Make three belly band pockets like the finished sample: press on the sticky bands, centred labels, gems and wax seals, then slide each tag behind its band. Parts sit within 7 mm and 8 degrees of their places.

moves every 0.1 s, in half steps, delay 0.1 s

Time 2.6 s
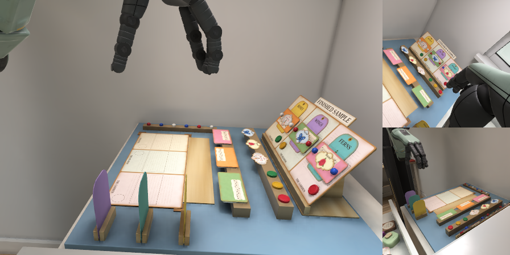C522 R490514354500600500595500530115t519487648i527625649m505626650r484626645e403513367

hold
Rm500498500
Ri497500500m500477498r500488501
Ri495500500m501448482r500451492
Ri493500499m502436455r502430465
Rm502455450r503442438
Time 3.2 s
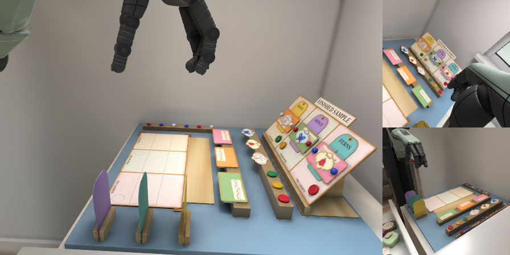C522 R490514354500600500595500530098t519487648i523624649m506584639r483590643e403513367

Rm502481465r503474446
Rm501496487r501495471
Rm500498492
Ri500501500m500500494
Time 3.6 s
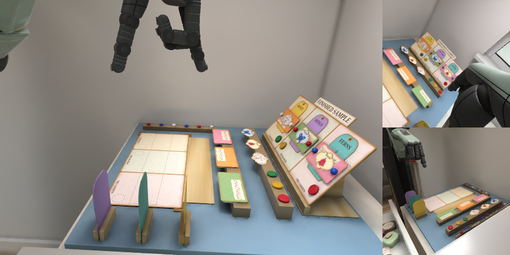C522 R490514354500600500595500530081t520487647i520621650m508553595r486548581e403513367

R510520513500504500500t500503501i500497500m500500496r500500499
R529554533500508500500t500507501i500493500
R540576548500512500500t500510501i500491500
R543580550499514498500t500511500i500491500
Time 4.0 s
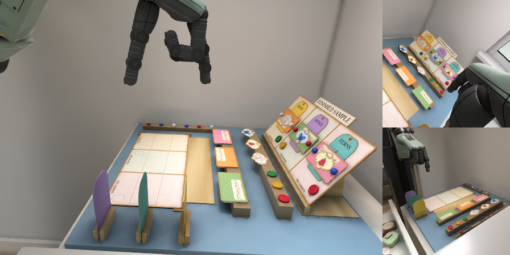C522 R494522358500600500596500526072t520492649i520615650m508553590r487548580e402514369

R542580549499514498500t500510500i500490500
R542578547499512498500t500510500i500490498
R542578549499512498500t500510500i500489492
R541580550501514497500t500510495i500493491
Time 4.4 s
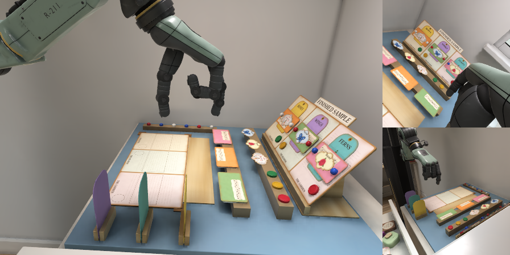C522 R505541370499600500599501516050t520507649i520599647m508553590r487548580e398516378

R541580550500514496500t500511488i500496492
R542580549498512496500t501508490i500499498
R542578549499512498500t501503502i501494496m500500498r500500499
R542578549501514497500t500498503i501499497m500500499r501500500
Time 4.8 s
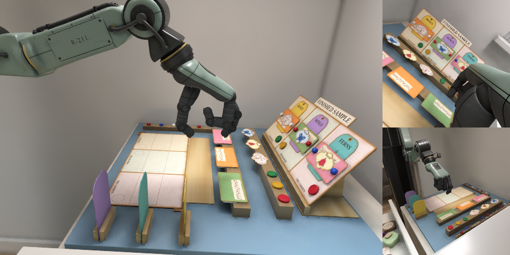C522 R513557380500600500600500507036t521518639i520595640m508553590r487548580e399516381

R543576550500514496500t500501494i500500496m500500501r500500501
R544572552500512496500t499503495i499501502m500500501r500500499
R546554551501508497500t500506496i500496501m500500497r500500497
R542530549499504498500t500500498i500500499m501500500r499500500
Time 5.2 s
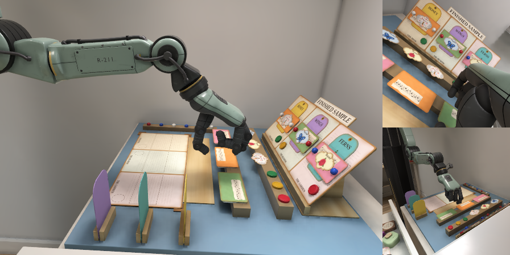C522 R522573391500600500600500498034t520520637i520593638m508553590r487548579e405514385

R529510535499502498500t500500499i500498498m500499500r500500501
R511502515t500502499i501497498m500500498r500501498
Rt500498498i500502499m500500501r500500501
R500498500t500498498i500503500
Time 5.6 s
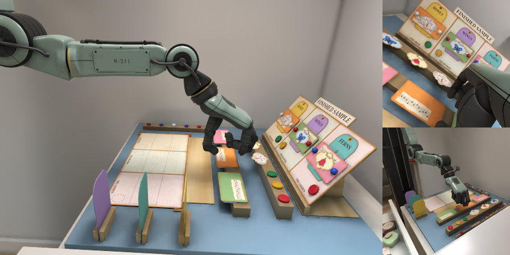C522 R527576397501600500600499496030t520522635i521590636m508552587r487549578e411511388

Rt500497499m500500502
R496514500
R487534500
R484540499
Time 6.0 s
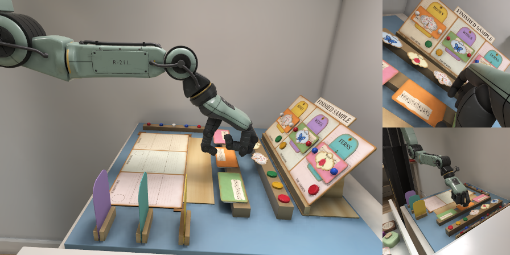C522 R527578397501600500600499496034t520519634i521593636m508552589r486548580e411511388

R491528500
R497516499
hold
hold
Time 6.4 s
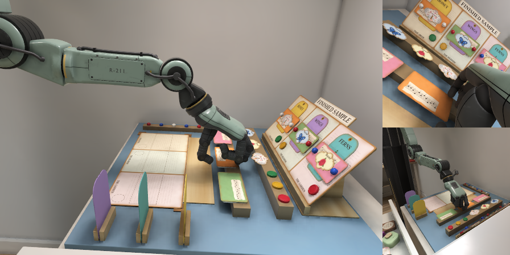C522 R525583396502600500600498496034t520519634i521593636m508552589r486548580e409512388

R500500500
R500496500i499501500
R508494498
R514498498
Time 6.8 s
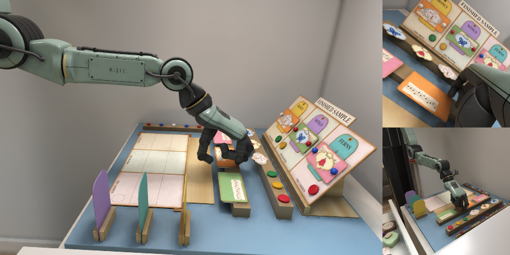C522 R525582396501600500600499496035t521519635i521593636m508552589r486548580e409512388

R513504499
R507508501
R503506501
R500502500
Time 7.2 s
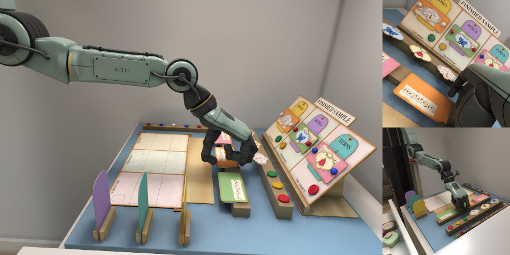C522 R528584396501600500600499496035t521519635i521594636m508552589r486548580e412510388

hold
hold
R500506500t501502497i501498497
R500512500t500502499i500498500
R500510500t500504499i500496499m500500498r500500498
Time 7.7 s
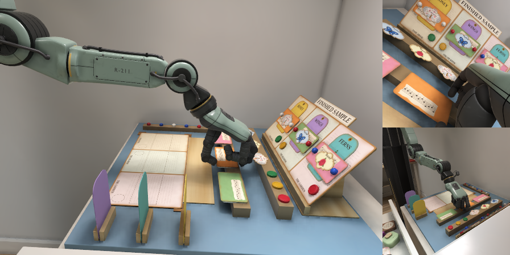C522 R528584396501600500600499496034t521520634i521593635m508552589r486548580e412510388

Rt500500501i500499500m499500500r501500500
Rt500503500i500497499m500500499r500500499
Rt500504499i501495498m500500496r500500496
Ri501496499r500500496
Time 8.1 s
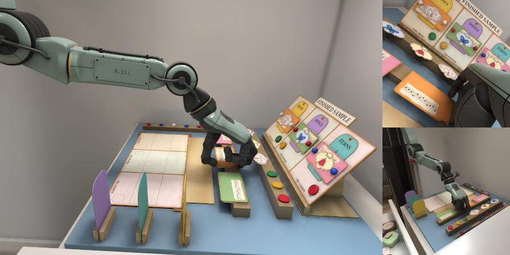C522 R528585396501600500600499496033t521520633i521592634m508552587r487548578e413510388

Rm500500496r500500496
Rt500504500m500500496r500500497
R499498498m500500496r500500497
R499494494m500500496r500501497
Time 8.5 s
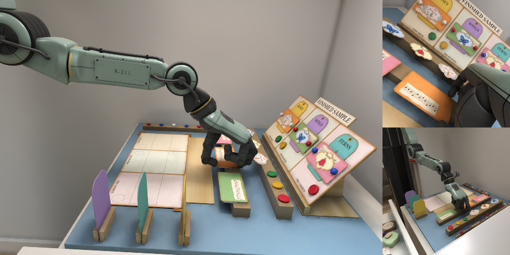C522 R528585396501600500600499496032t521521633i521592634m508552582r487548573e413510388

R499490489
R499484487m500501498r500501498
R500468491t500502499i500498499m500501498r500501498
R500448496r500501498
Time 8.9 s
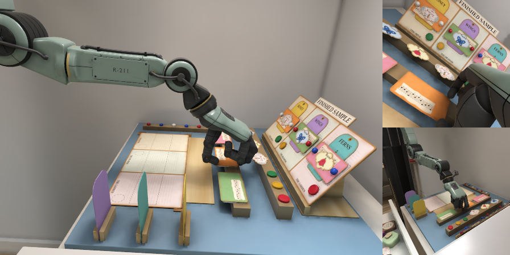C522 R527582394501600500600499496028t521524633i522589633m508553579r487550571e412510387

R494428501r500501499
R485418507
R475420523t500502499i500498499
R464434541
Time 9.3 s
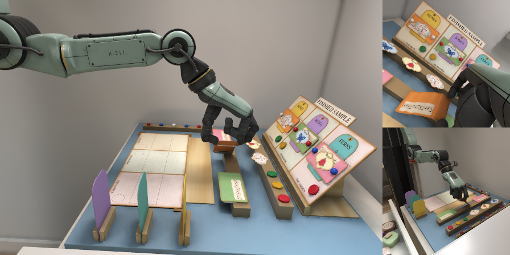C522 R524564396502600500600498496027t521524632i522588633m508553578r487551569e407513388

R452464564i500499499
R444492579500500504500i500500499
R441502587t501499497i500502498m500499512r500498511
R439502588t501497498i500503499m500500508r500499507
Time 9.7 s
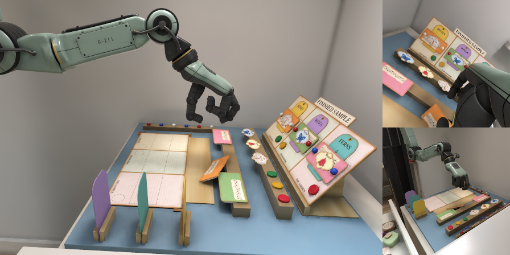C522 R514559409501600500600499496026t521525631i522587631m508553578r487551570e401515391

R447504575t501497498m500500508r500499507
R472502539m500500504r500499503
R493500510r500499503
hold
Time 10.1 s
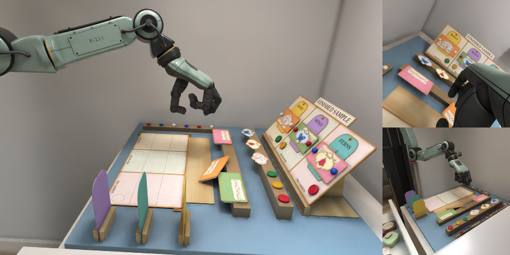C522 R505560422500600499600500496029t522523629i522589631m508552589r487548579e394518395

R504502494500502500500t499498503i499502503
R513510472500514500500t498497505i499504505
R524518447500526500500t498497505
R530520436500532500500t498499503
